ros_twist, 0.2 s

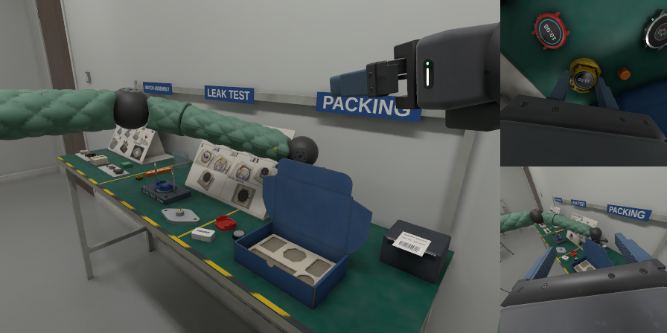R 581 -453 436, 58 81 -11, 81 -56 15, 110. L 888 -154 29, 0 0 -100, -64 -77 0, 46. Base. Camera 255 -556 438, 69 65 -31, 69 -73 1

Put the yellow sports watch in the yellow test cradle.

right_twist: {linear: {x: 0.000, y: 0.000, z: 0.000}, angular: {x: 0.00, y: 0.00, z: 0.00}}
right_gripper: {position: 0.110}
left_twist: {linear: {x: 0.001, y: 0.000, z: -0.027}, angular: {x: 0.00, y: 0.00, z: 0.00}}
left_gripper: {position: 0.034}
cmd_vel: {linear: {x: 0.000, y: 0.000}, angular: {z: 0.00}}
